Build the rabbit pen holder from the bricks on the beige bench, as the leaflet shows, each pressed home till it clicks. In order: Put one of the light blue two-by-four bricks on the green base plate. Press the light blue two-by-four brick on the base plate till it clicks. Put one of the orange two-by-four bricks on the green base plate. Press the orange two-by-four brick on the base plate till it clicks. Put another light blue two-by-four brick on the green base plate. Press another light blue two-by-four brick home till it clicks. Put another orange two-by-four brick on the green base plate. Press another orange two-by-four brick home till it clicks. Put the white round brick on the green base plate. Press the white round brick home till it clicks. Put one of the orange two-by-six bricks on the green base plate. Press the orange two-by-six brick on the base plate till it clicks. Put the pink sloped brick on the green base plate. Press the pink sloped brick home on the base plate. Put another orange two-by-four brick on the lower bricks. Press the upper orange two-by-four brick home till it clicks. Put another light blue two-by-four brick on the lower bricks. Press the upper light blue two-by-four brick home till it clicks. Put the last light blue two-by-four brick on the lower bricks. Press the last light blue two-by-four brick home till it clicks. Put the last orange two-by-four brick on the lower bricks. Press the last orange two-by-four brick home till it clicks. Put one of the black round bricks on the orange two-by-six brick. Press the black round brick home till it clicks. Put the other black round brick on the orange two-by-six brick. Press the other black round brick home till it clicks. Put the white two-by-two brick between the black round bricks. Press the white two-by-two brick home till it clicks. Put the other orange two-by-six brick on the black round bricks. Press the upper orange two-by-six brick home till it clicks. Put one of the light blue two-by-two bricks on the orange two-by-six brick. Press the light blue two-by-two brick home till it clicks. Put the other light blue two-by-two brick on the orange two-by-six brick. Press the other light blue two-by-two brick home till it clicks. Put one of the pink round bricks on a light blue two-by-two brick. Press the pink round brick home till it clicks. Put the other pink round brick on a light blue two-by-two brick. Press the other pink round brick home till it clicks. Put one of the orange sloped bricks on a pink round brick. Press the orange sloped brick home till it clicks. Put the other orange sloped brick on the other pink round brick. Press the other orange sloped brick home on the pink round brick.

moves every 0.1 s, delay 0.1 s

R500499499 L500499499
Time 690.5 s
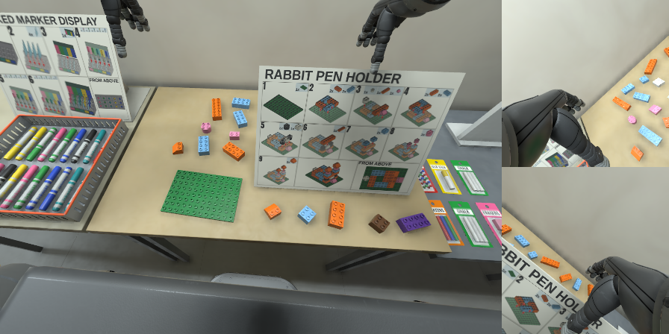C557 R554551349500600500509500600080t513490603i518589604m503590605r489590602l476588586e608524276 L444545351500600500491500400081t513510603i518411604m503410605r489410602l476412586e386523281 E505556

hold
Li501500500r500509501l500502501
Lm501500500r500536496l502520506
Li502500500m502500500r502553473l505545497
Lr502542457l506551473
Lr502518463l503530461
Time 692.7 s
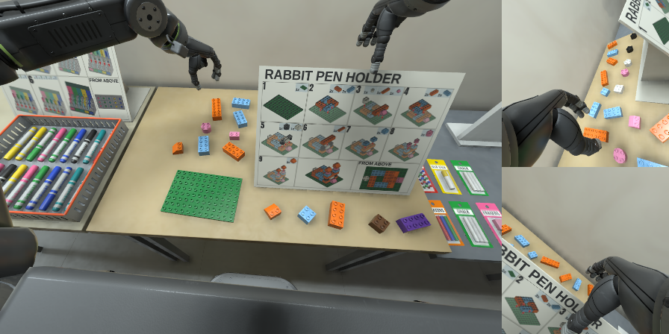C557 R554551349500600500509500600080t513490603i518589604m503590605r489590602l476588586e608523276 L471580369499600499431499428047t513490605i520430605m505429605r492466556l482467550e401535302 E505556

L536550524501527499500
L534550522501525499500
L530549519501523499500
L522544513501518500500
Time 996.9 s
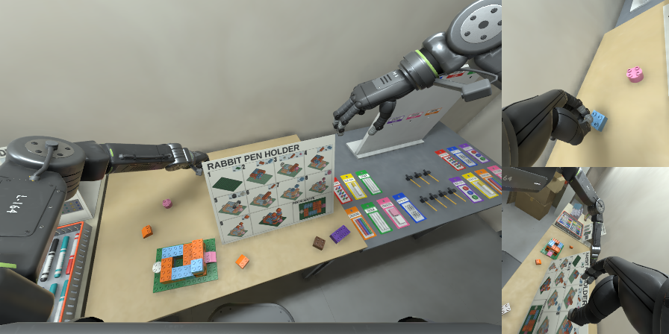C552 R552570330500600500400500507051t513508605i520571605m506571605r492534555l482533550e617546273 L450659371499600500458500409000t514457598i519452603m505454601r491465548l482466544e411568302 E500552

L490492475500521499500e478493488
Lt499507502i500498500r500501502
Lr500500502l500500501
Ll500500501
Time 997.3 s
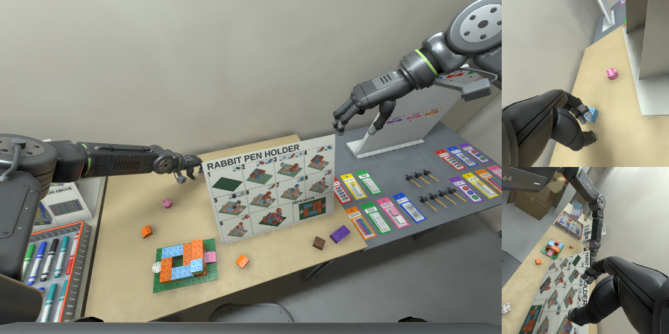C552 R552570330500600500400500507051t513508605i520571605m506571605r492534555l482533550e617546273 L447657364500600501439500421020t513477605i520444605m505444605r492466554l482467549e403564298 E500552

Ll500500501
hold
Li500499500
L503499504500494500500t500506500i500494500m500494500e509497507
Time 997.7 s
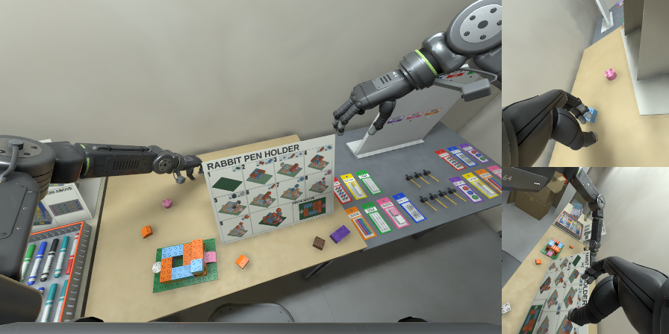C552 R552570330500600500400500507051t513508605i520571605m506571605r492534555l482533550e617546273 L447657363500600500438500421021t512477605i520444605m505444605r492466556l482467550e402564298 E500552

L507498512500486500500t500512500i500488500m500488500e514498509
L511497519500478500500t500514500i500487500m500486500e515508508
L514497525500470500500i500491500e515520504
L514499528501465500500e519527504
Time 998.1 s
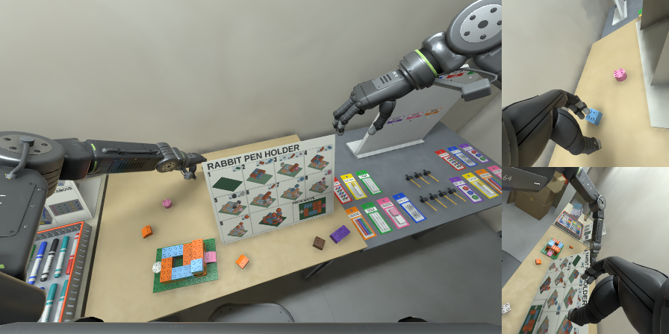C552 R552570330500600500400500507051t513508605i520571605m506571605r492534555l482533550e617546273 L449657368500600499451499413046t512490605i520432605m505431606r492466556l482467550e405564300 E500552

L513505529501462500500e528530507
L511512525501465500500
L508517516501474500500
L504517507501485500500
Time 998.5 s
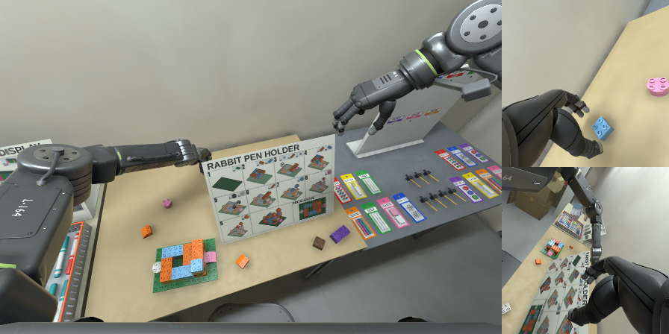C552 R552570330500600500400500507051t513508605i520571605m506571605r492534555l482533550e617546273 L454659377500600499489499401051t512493605i520429605m505429605r492466556l482467550e412572302 E500552

L501512501
L500506499501497500500
L499502499
hold
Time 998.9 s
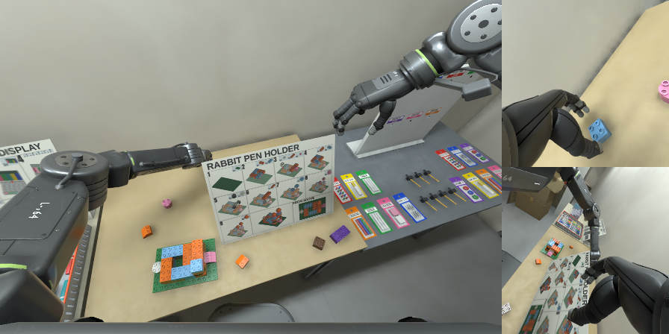C552 R552570330500600500400500507051t513508605i520571605m506571605r492534555l482533550e617546273 L454663378501600500498500400051t512493605i520429605m505429605r492466556l482467550e417577302 E500552

hold
L499504500500499501500
L498510501500498501500t500498500i500503500m500503500
L498515501t500493500i500509500m500509500
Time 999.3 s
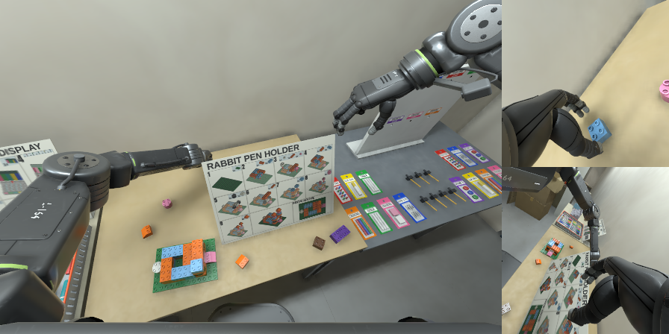C552 R552570330500600500400500507051t513508605i520571605m506571605r492534555l482533550e617546273 L454664378500600500499500400051t512493605i520429605m505429605r492466556l482467550e418578302 E500552

L499517500t500489500i500512500m500512500
L499515499501499500500t500489500i500511500m500512500
L500511499t500491500i500505500m500506500
Lt500496500i500503500m500503500
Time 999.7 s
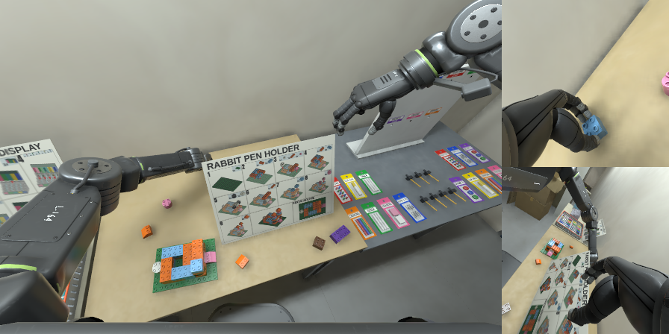C552 R552570330500600500400500507051t513508605i520571605m506571605r492534555l482533550e617546273 L454669379500600500501500400028t512482605i520442605m505442606r492466556l482467550e421582302 E500552

Lt501491498i499504499m500504499r500500499
L499503498t501490497m500505498r500500498l500500499
Lt502487497i499507499m500507498l500500498
Lt502486497i500507499m500507498r500500498
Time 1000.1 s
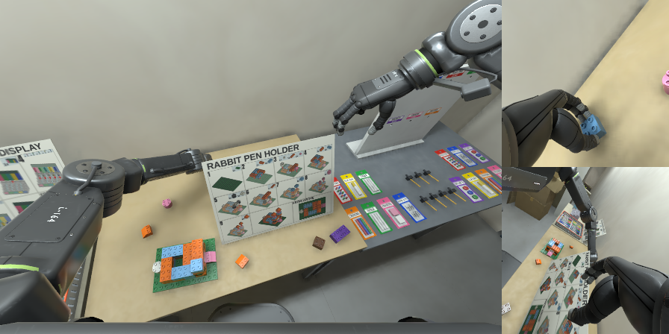C552 R552570330500600500400500507051t513508605i520571605m506571605r492534555l482533550e617546273 L454670379500600501501501400027t512482604i520442605m505442605r492466554l482467549e422583302 E500552

Lt502485497i500508499m500508498r500500498l500500498
Lt502484497i499508498l500499498
Lt502482496i499509498r500499498
L497494496500502500500t502481495m500509497
L492481493500504500500t502480495i499510497m500510497l500500499
L481471485500509500500t502479494r500500499e462474495
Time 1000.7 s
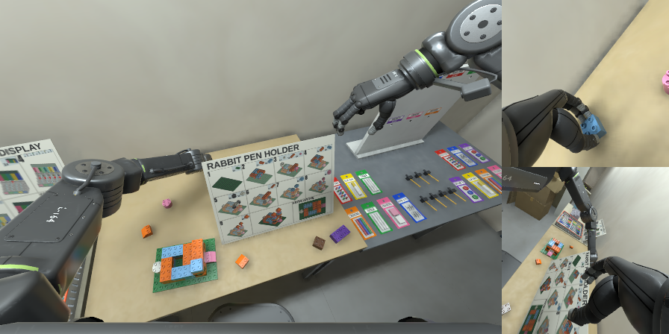C552 R552570330500600500400500507051t513508605i520571605m506571605r492534555l482533550e617546273 L454669379500600501501501400027t512482605i520443606m505442605r492465551l482466546e422583302 E500552

L468469474499514500500t502478494i498511497m499511496r500500498l500500499e448468487
L457473462499520500500t503477493i498511497l500499498e441466479
L452478455499523499500t503476492i498512496m499512495r500499498e441466472
L453481450499525499500t503476493
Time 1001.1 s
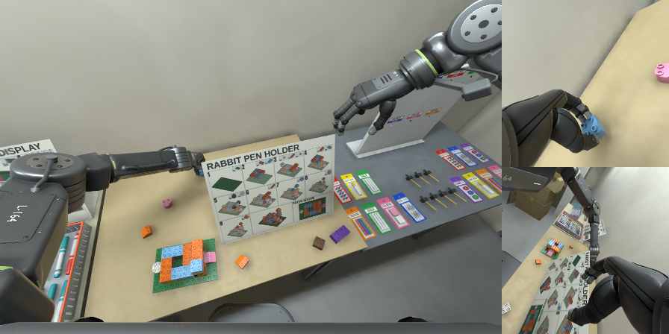C552 R552570330500600500400500507051t513508605i520571605m506571605r492534555l482533550e617546272 L445661372499600501487501401026t512482605i520443605m505443606r492465550l482466545e406574298 E500552

L456483446499526499500r499499498l500499499
L462483442499527499500e459461468
L470483437498528499500t502477493i499511497m500511496e468458473
L480483438499527499500t502478494m500510497e478454481
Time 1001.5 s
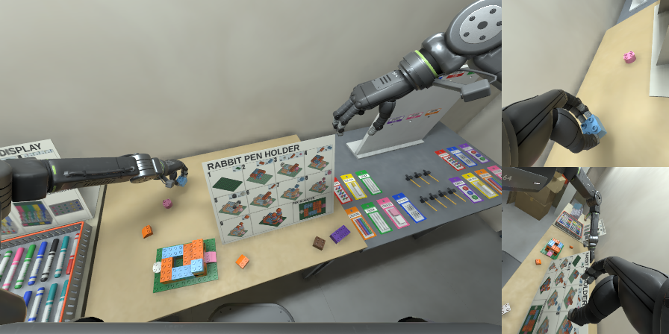C552 R552570330500600500400500507051t513508605i520571605m506571605r492534555l482533550e617546273 L431655356499600501459501409026t513482605i520443605m505443605r491464547l481465543e389563287 E500552

L490484443499524499500t501479495i499510498m500509497e481466480
L498486449499521499500t501480495e480484472
L508486448499521499500t501482496i499509498m500509497e477501462
L519484444499525499500t501484496i499508498m500508497e476512455
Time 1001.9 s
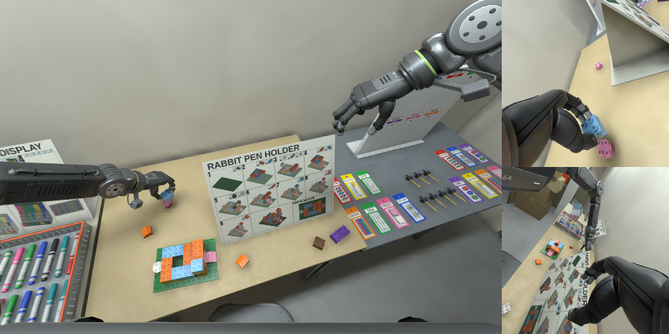C552 R552570330500600500400500507051t513508605i520571605m506571605r492534555l482533550e617546273 L425650338500600501435500424026t513482605i520443606m505443606r491464547l481465543e381552278 E500552

L528482442499527499500t501486497i499507498m500506498e479515456
L536482442499528500500t501487497i499506498e485514465
L543484445499527500500e492513478
L548486449499527500500t501483496i499508498m499508497
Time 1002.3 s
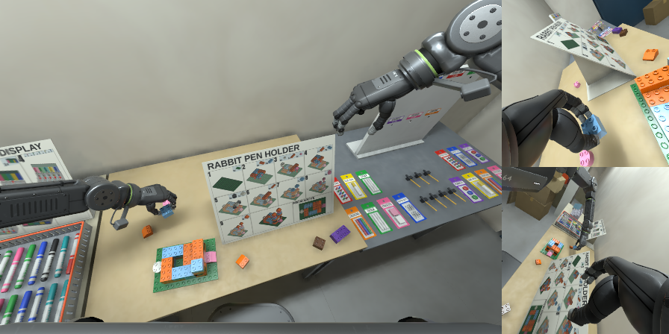C552 R552570330500600500400500507051t513508605i520571605m506571605r492534555l482533550e617546273 L433645321500600500417500445027t513482605i520443605m506443606r491464547l481465543e374556265 E500552

L551491454499525500500t502478494i499510497m499510496
L552496458500523499500t503475493i498512497m499512496
L545504466500519499500t503474492
L531511477500513499500
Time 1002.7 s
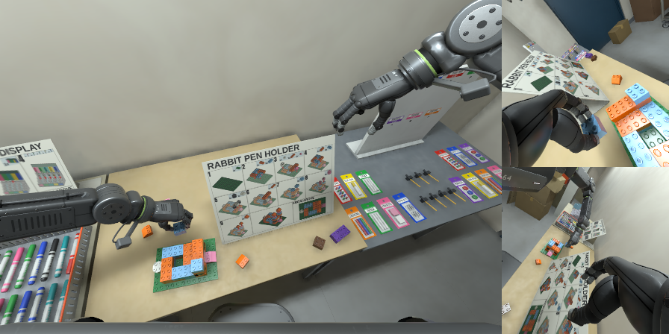C552 R552570330500600500400500507051t513508605i520571605m506571605r492534555l482533550e617546273 L448642306499600500404499471026t513482605i520443605m505443605r491464547l481465543e374558264 E500552

L517514487t502476493
L507512494t502478494m500511496
L502507497t501480494i499511497m500510496
Lt501483496i499509498m500508497
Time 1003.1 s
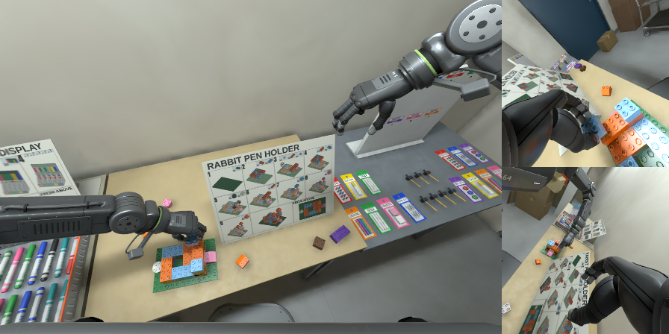C552 R552570330500600500400500507051t513508605i520571605m506571605r492534555l482533550e617546273 L456645300500600500402500481026t513482605i520443606m505443606r491464547l481465543e377562270 E500552

Lt501485496i500508498m500507497
Lt501486497i500507498
Lm500506498
Lt501482495i499509497m500508497
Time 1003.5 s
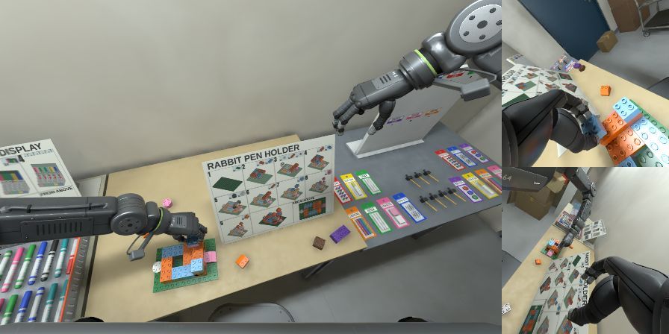C552 R552570330500600500400500507051t513508605i520571605m506571605r492534555l482533550e617546273 L456646300500600500402500482027t513482605i520443606m505443605r491464547l481465543e377562270 E500552

L501501499500501500500t501477493i498511497m500510496
L503506499500502500500t502476493m499511496
L504512499501502500500t502474492i498512497m499512496
L504515499501502499500t503474492i498513496m499512495
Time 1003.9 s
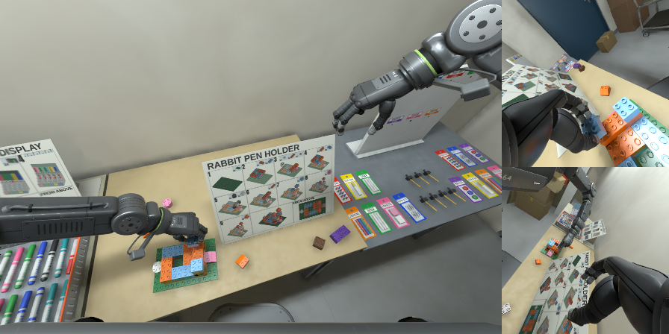C552 R552570330500600500400500507051t513508605i520571605m506571605r492534555l482533550e617546273 L456647300500600500402500482026t512482605i520443605m505443605r491464547l481465543e377562271 E500552

L502514498t503475492
L501509499t502476493i499512497m500512496
L500505498500500500500t502477493i499511497m500511496
L500504499
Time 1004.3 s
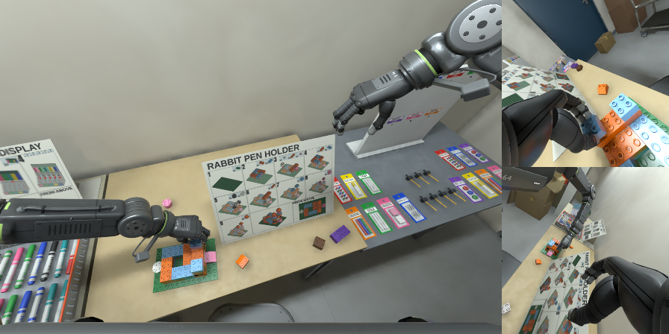C552 R552570330500600500400500507051t513508605i520571605m506571605r492534555l482533550e617546273 L457651300501600500401501484026t512482605i520443605m505443605r491464547l481465543e379564273 E500552

L500505499t502480495i498510498m499509497
L500504499t502482496i499509498
Lt502484496i499508498m500508497
L500502499t501485497m500507498
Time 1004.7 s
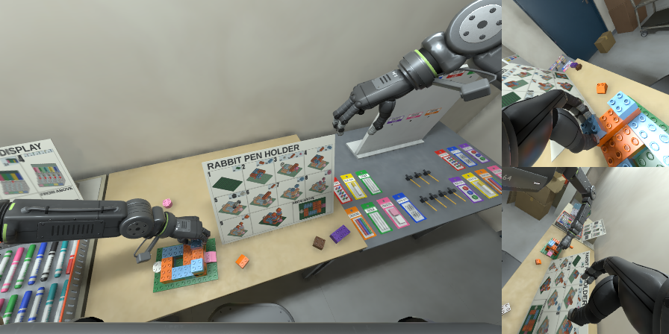C552 R552570330500600500400500507051t513508605i520571605m506571605r492534555l482533550e617546273 L457653300501600500401501484026t513482605i520443606m505443605r491464547l481465543e379565273 E500552

Li499507498
Lt501481495i499509497m500508497
Lt501479494i499510497m500509497
Lt501477494i499511497m500510497
Lt502473492i498513497m499512496
Lt501486497i499506498m500506498
L500500499t500501500i500500499m500500499
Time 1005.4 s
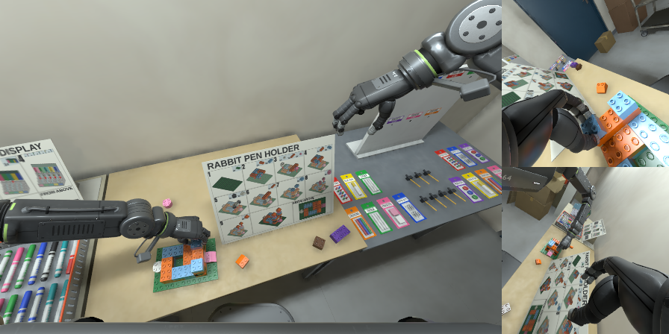C552 R552570330500600500400500507051t513508605i520571605m506571605r492534555l482533550e617546273 L457653300501600500401501484026t513482605i520443605m505443605r491464547l481465543e379565273 E500552

Li500499500m500499500
Lt500502500i500499500m500498500
L500498499t500502500i500498500m500498500
L500496498t500502500i500497500m500497500
L501492499t500503500i500495500m500495500r500500501l501502502
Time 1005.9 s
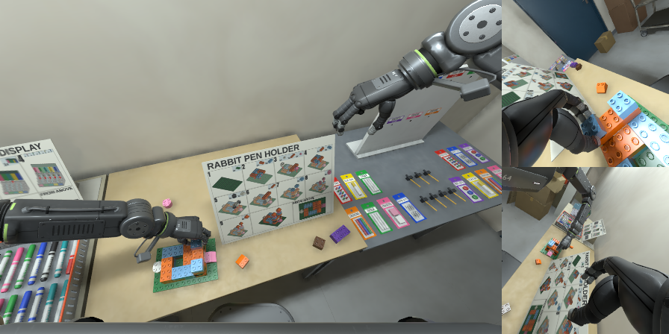C552 R552570330500600500400500507051t513508605i520571605m506571605r492534555l482533550e617546273 L457653300501600500401501484031t513485605i520441605m505441605r491464547l481465543e379565273 E500552

L501487499t500501500r501503503l500501503
L495485498500500502500t500503500i500495500m500495500r500502505l501502504
L485487496499499505500t500506500i500492500m500492500r500501503l500500503
L479491495498499508500r500500502l500500502
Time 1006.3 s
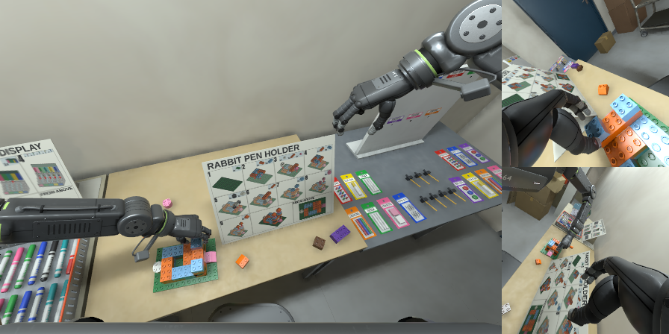C552 R552570330500600500400500507051t513508605i520571605m506571605r492534555l482533550e617546273 L457650300500600500401500484039t513487605i520435605m505435605r492466550l482466546e378564272 E500552

L478496496498499508500r500500502e494491491
L483500496499499506500l500500501e497494495
L490504498r500500502
L496507498r500500502
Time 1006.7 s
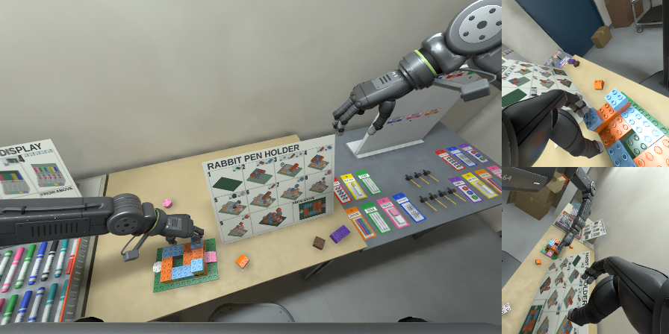C552 R552570330500600500400500507051t513508605i520571605m506571605r492534555l482533550e617546273 L450648299492600499402492483051t513492605i520429605m505429605r492466553l481466548e376561268 E500552

L499508499l501500501
L500509499
L500510499
L499511499l500501501
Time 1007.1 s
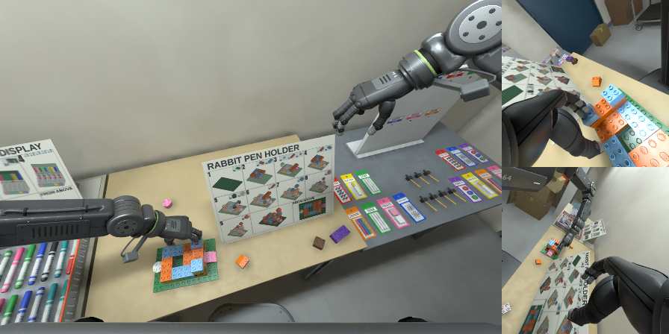C552 R552570330500600500400500507051t513508605i520571605m506571605r492534555l482533550e617546273 L449650299491600499402491483051t513493605i520429605m505429605r492466555l482466549e376562269 E500552

L499512499
L498511499499500501500
Li500497501m500497502
L498510499i500496501m500496503
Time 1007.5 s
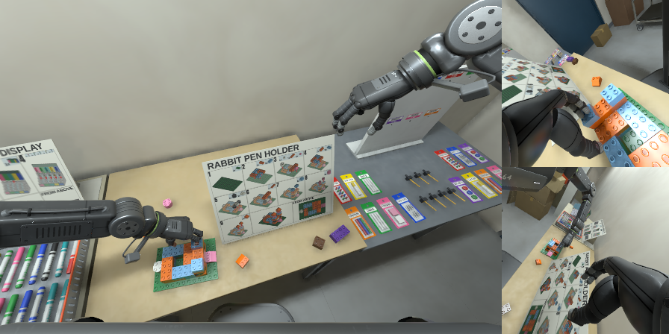C552 R552570330500600500400500507051t513508605i520571605m506571605r492534555l482533550e617546274 L450651299493600499402493482048t513493605i520432605m505432604r492466555l482467550e377562270 E500552

Li500495501m500495503
Li500493501m500494503
Lm500492503
L497509499i500491500
L497506499i500491500m501491503
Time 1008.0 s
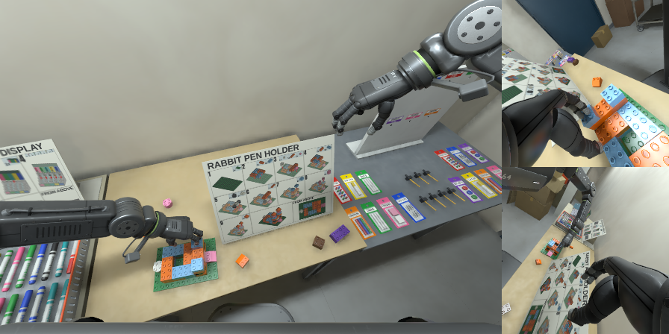C552 R552570330500600500400500507051t513508605i520571605m506571605r492534555l482533550e617546274 L450651299494600499402494483047t513493605i520433606m505433604r492466555l482467550e377562270 E500552

L497503499i500490500m501490503
L497500499i500490500
L498498499i500491499m501491502
L499495499
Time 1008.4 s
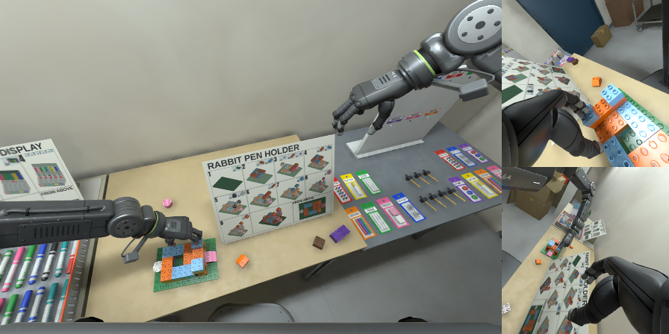C552 R552570330500600500400500507051t513508605i520571605m506571605r492534555l482533550e617546274 L449651299493600499402493483051t513493605i520429606m505430606r492466555l482467550e376562269 E500552

L500492499
L500487499i501498500
L501481499i500504501m500501500
L503471500500504500500i500506501m499505499
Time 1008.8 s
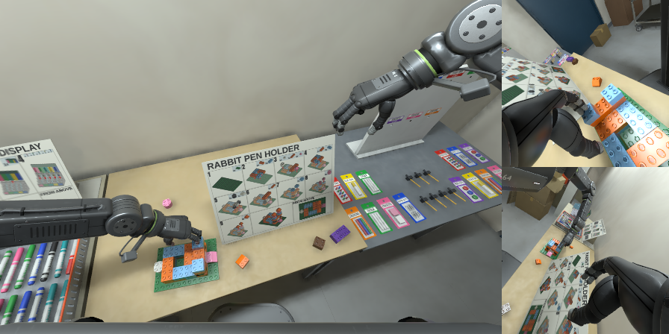C552 R552570330500600500400500507051t513508605i520571605m506571605r492534555l482533550e617546273 L449649298491600498402491483058t513493605i520422605m506422607r492466555l482467550e376561268 E500552

L507461504500508499500m499506498
L514450508500514498500i500503500
L519444513500518497500e505481514
L524440515500522497500e510479523
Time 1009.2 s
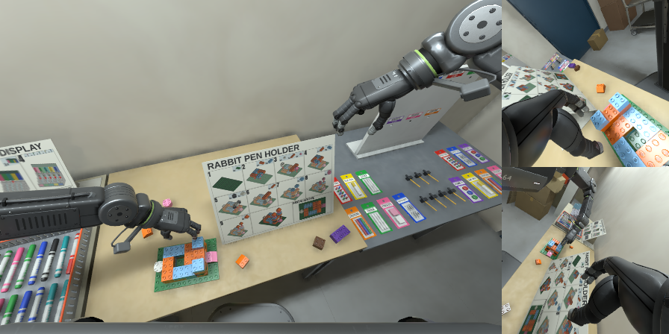C552 R552570330500600500400500507051t513508605i520571605m506571605r492534555l482533550e617546273 L451637300492600499401492490052t513493605i520428606m505428605r492466555l482467550e375557267 E500552

L526439517500524497500e515478528
L527438518499524496500e518480531
L527438518499524496500e519479531
L527440517499522496500e523479532
